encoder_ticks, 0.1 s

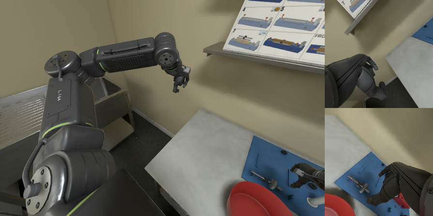R joints 96 50 -120 97 53 -44 69, 590 -249 209, -1 0 -100, 100 0 -1, 42, tips 13 2 105, 13 77 105, 5 37 62, -8 34 55, -18 33 50. L joints 128 67 -108 118 82 -75 51, 494 271 465, 0 0 -100, -100 0 0, 22, tips 13 -15 91, 14 -63 91, 6 -36 62, -8 -34 55, -18 -33 50. Torso joints 846. Base. Head 41 40. Camera 119 55 725, 58 49 -65, 65 -76 0
3138,2617,685,3149,2649,1552,2830,42,13,2,105,13,77,105,5,37,62,-8,34,55,-18,33,50,3508,2815,819,3388,2986,1194,2632,22,13,-15,91,14,-63,91,6,-36,62,-8,-34,55,-18,-33,50,846,0,0,2048,2509,2509

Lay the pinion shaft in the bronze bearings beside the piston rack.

3036,2556,687,3005,2605,1645,2842,42,13,1,105,13,76,105,5,37,62,-8,34,55,-17,33,49,3508,2815,819,3387,2987,1193,2631,23,13,-14,91,14,-64,91,5,-37,63,-9,-34,55,-18,-33,50,846,0,0,2048,2508,2508
